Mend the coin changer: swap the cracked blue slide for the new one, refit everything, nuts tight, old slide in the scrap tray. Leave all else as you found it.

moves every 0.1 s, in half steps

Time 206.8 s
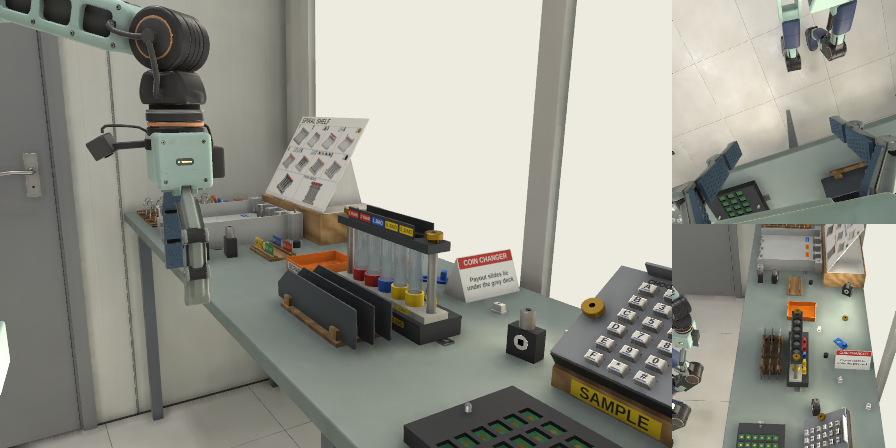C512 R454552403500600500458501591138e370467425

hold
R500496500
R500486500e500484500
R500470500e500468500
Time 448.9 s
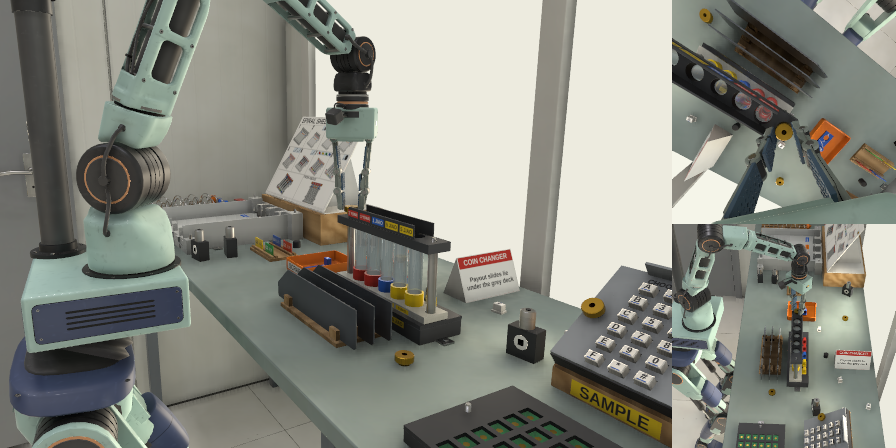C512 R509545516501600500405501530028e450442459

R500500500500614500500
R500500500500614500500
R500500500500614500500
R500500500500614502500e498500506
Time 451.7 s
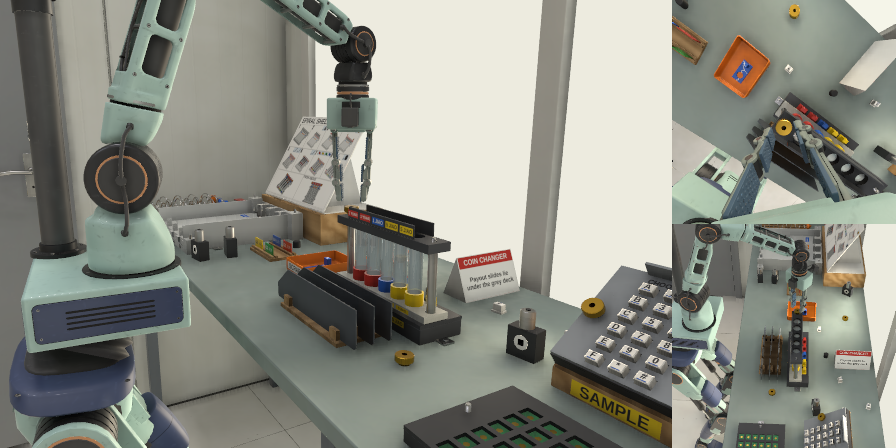C512 R509540516501600500600499496035e442440467

R500500500500388500500
R500500500500384500500
R500500500500384500500
R500500500500386500500
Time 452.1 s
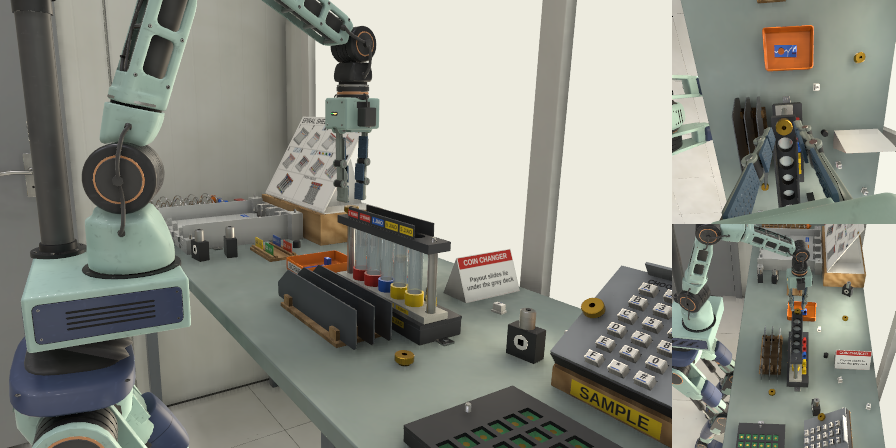C512 R509540516500600500568500574035e443440465

R500500500500386500500
R500500500500386500500e510504488
R500500500500386500500
R500500500500384500500
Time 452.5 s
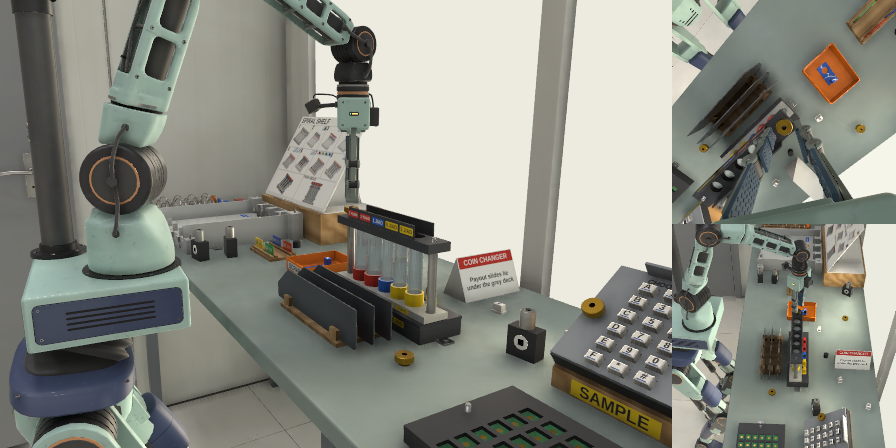C512 R509540516501600500487500599035e445440463

R500500500500384500500
R500502500500386500500
R500500500500386500500
R500500500500384500500
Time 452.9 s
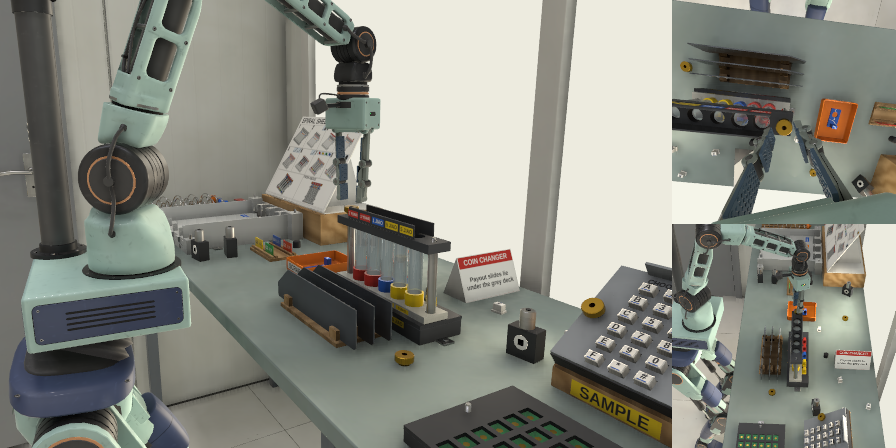C512 R509540516501600500416501554035e446441462

R500500500500386500500e514504484
R500500500500384500500
R500500500500386500500
R500500500500388500500
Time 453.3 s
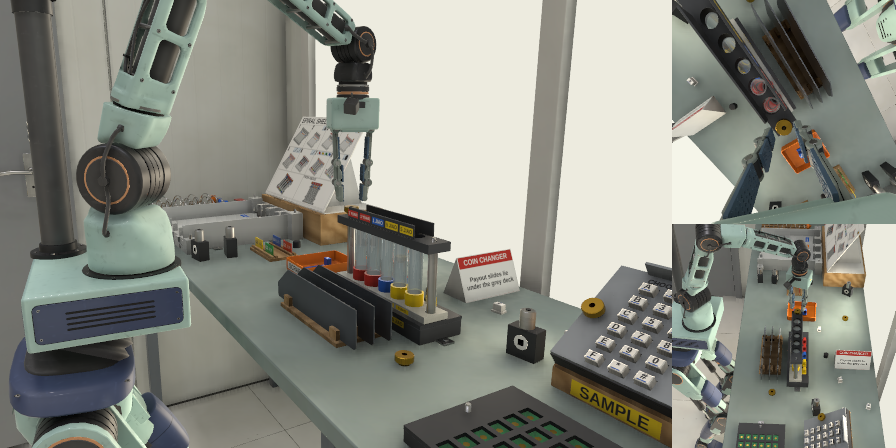C512 R509540516500600500405500470035e449441458

R500500500500386500500
R500500500500386500500e521508477
R500500500500386500500
R500500498500386500500
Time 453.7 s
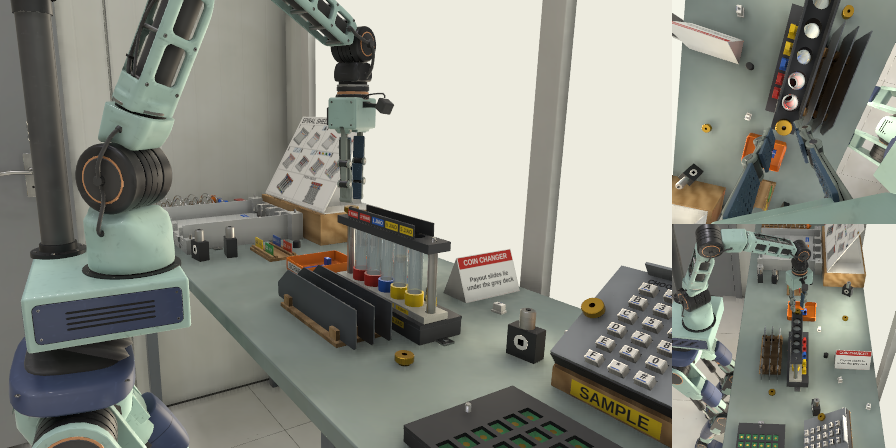C512 R509540516500600499462500407035e453443454

R500504500500392500500
R500518500500434500500
R500532500
R500524502
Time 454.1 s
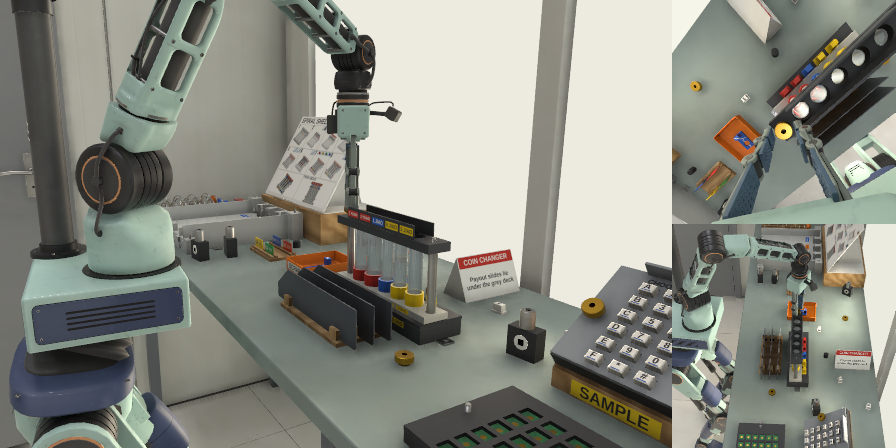C512 R509545516500600499501499400035e458445451

hold
hold
hold
R500500500500500500465
hold
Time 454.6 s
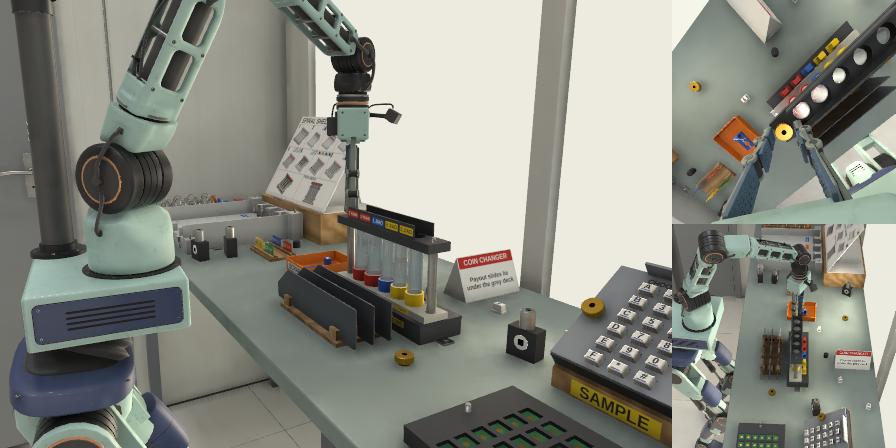C512 R509545516501600499501499400034e458446451

hold
hold
hold
hold
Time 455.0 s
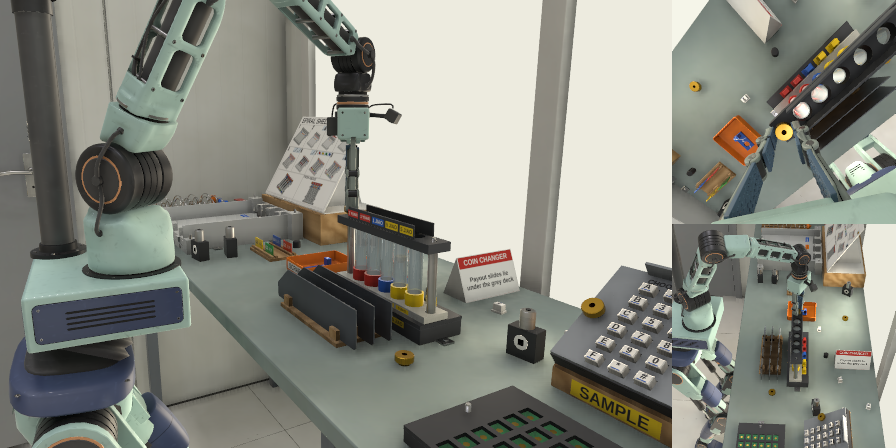C512 R509545516501600499501499400028e458446451

R500500500500526500500
R500500500500572500500
R500500500500604500500
R500500500500614500500
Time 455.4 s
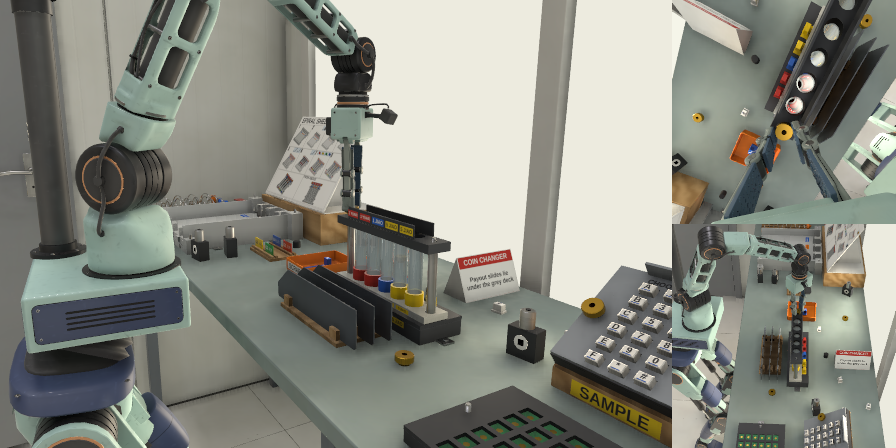C512 R509545516500600499456500410028e455444454

R500500500500616500500
R500500500500614500500
R500500500500612500500e488496514
R500500500500616500500
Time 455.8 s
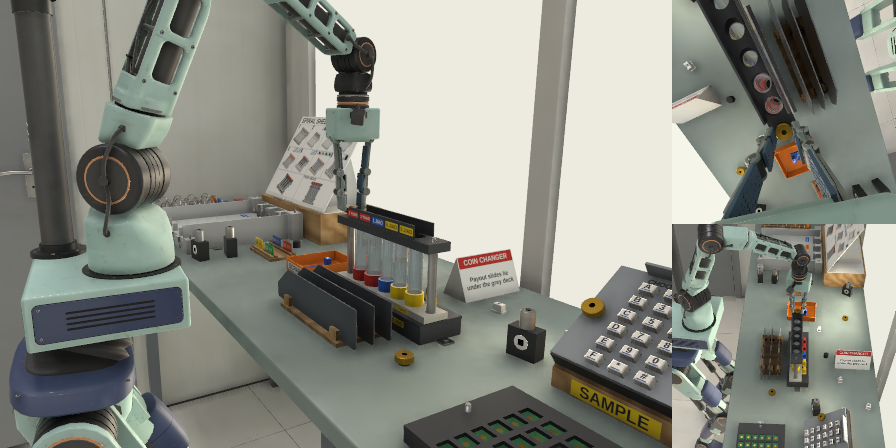C512 R509545516500600500403500476028e451442459

R500500500498614500500
R500500500498614500500
R500500500500614500500
R500500500500614500500
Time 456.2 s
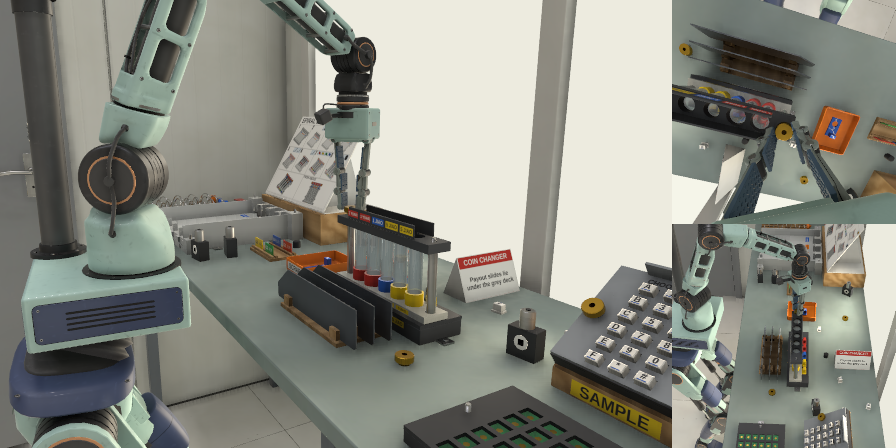C512 R509545516500600500419500559028e448441462

R500500500500614500500
R500500500500614500500
R502500500500614500500
R502500500500614500500
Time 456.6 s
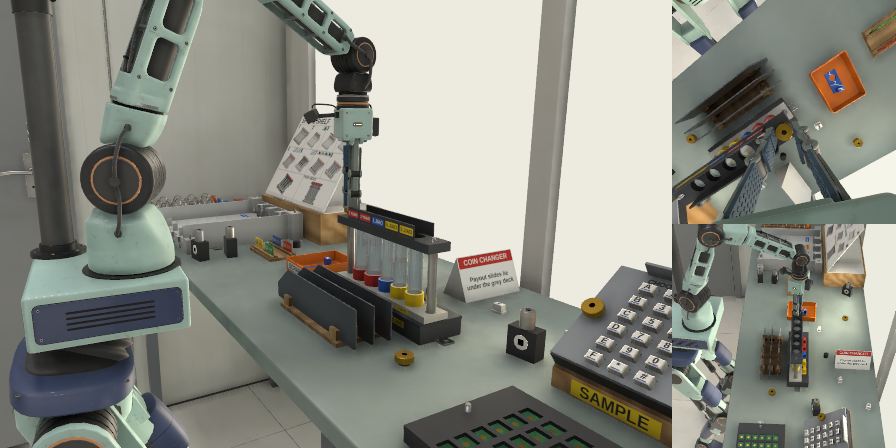C512 R508545516500600500493500600028e446441465

R502500500498614500500e498500504
R502500500498614500500
R502500500500616500500
R500500500500616500500
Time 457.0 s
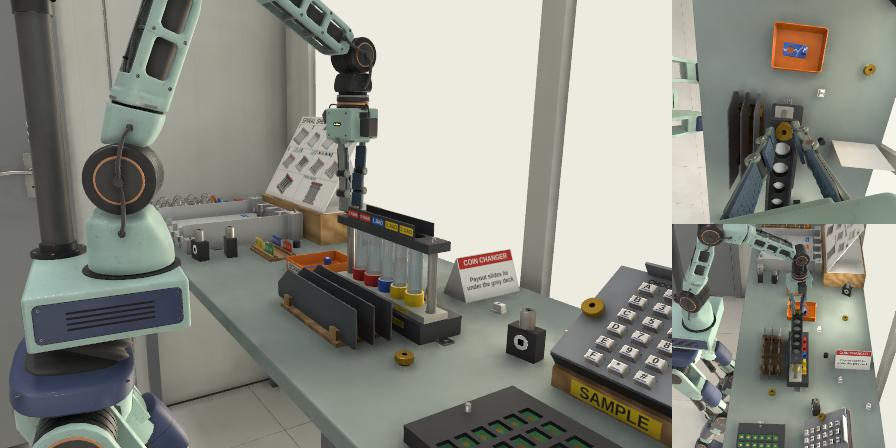C512 R509545516500600500572500569028e445441466

R500500498498614500500
R500500498498614500500
R500500498500616500500
R500500498500614500500
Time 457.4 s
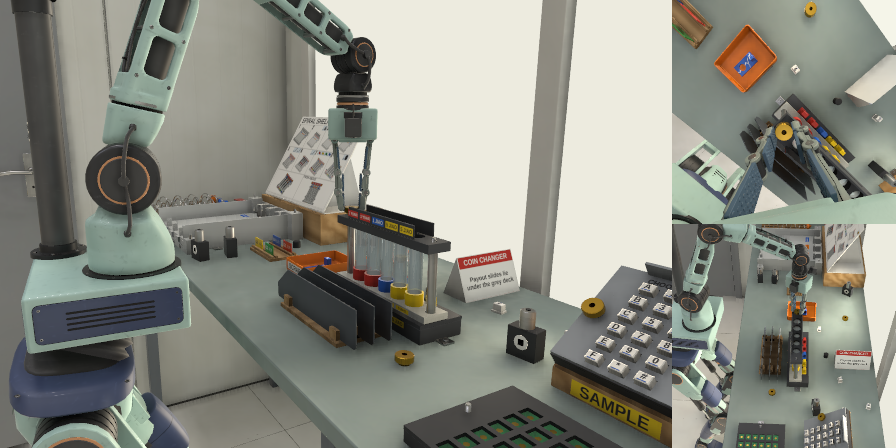C512 R509545516500600500599500490028e443440468

R500500498500590500500
R500500500500542500500
hold
hold
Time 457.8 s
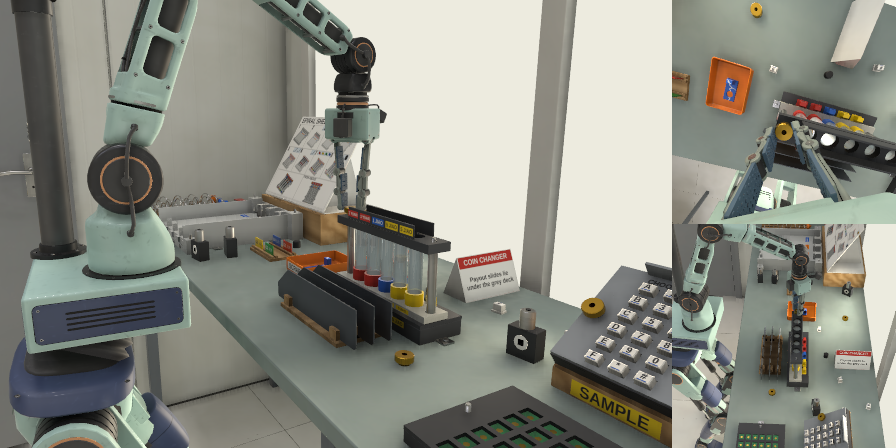C512 R509545516501600500587499451028e443440469

R500500498500500500510
R500500498500500500507
hold
hold
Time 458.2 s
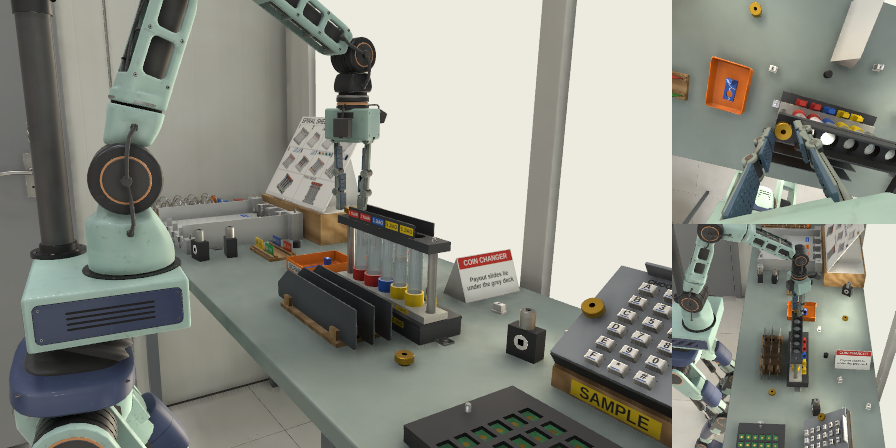C512 R509545516501600500587499451035e443440469

R500496502
R500480502
R500466500500492500500
R500476500500450500500
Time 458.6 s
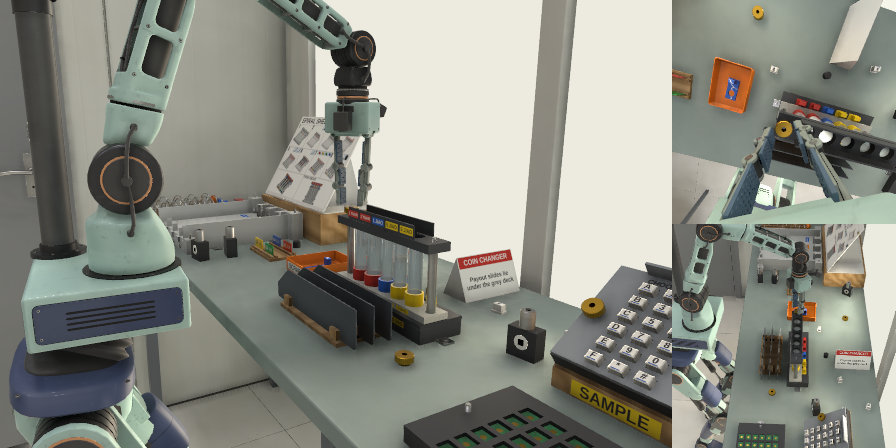C512 R509541516501600500588499453035e441440468

R500494500500408500500
R502500500500388500500
R500500500500388500500e512500490
R500500500500386500500
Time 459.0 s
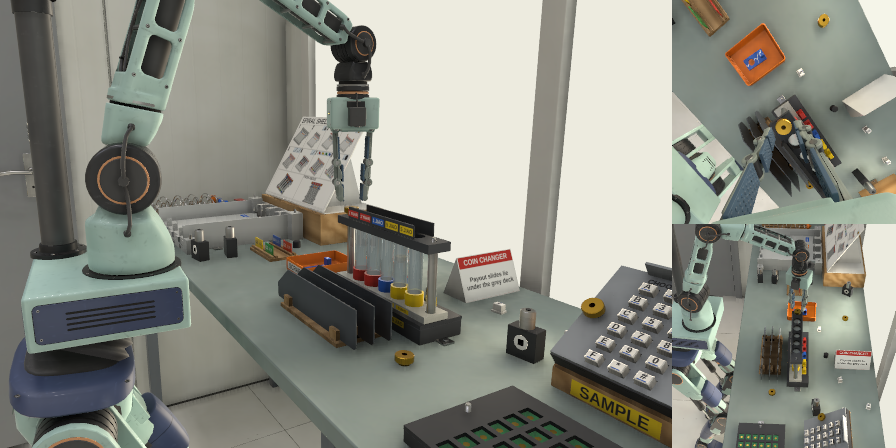C512 R509540516501600500596499527035e442440467

R500502498500384500500
R500500502500384500500
R500500500500384500500
R500500500500384500500
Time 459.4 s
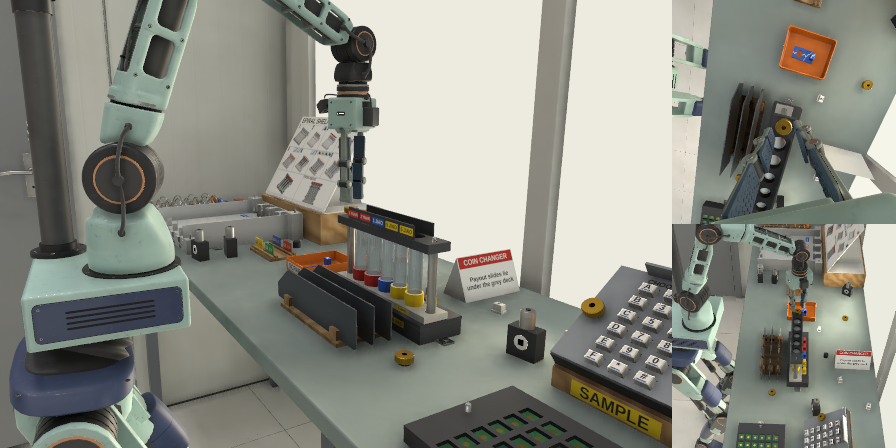C512 R509540516500600500540500592035e443440465

R500500500500386500500
R500500500500386500500
R500500500500386500500
R500500500500384500500
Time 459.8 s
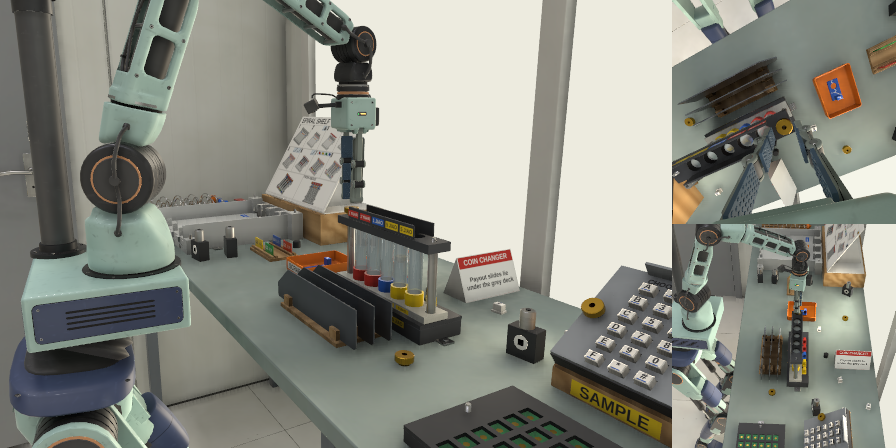C512 R509540516501600500456500590035e444440464

R500500500500384500500
R500500500500386500500e510504486
R500500500500386500500
R500500500500384500500
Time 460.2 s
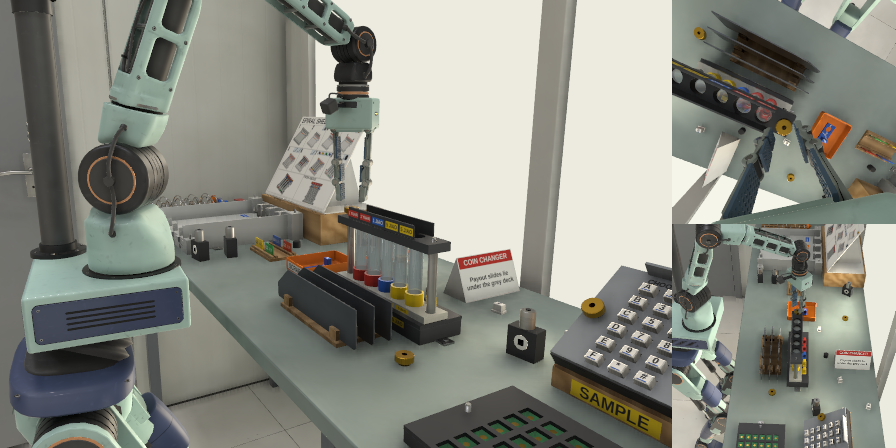C512 R509540516500600500403500523035e446441462

R500500500500388500500
R498500500500386500500
R500500500500384500500
R500500500500386500500e517506480
